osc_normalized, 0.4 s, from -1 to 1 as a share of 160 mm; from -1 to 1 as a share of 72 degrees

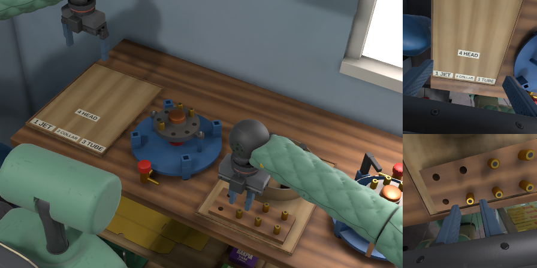R 445 -222 77, 0 0 -100, 0 -100 0, 30. L 606 329 222, 0 0 -100, -5 -100 0, 110. Camera -453 -546 1188, 65 32 -69, 47 -88 4

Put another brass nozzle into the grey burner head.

[0.000, -0.001, -0.069, 0.000, 0.000, 0.000, 0.45, -0.001, 0.002, 0.000, 0.000, 0.000, 0.000, -1.00]
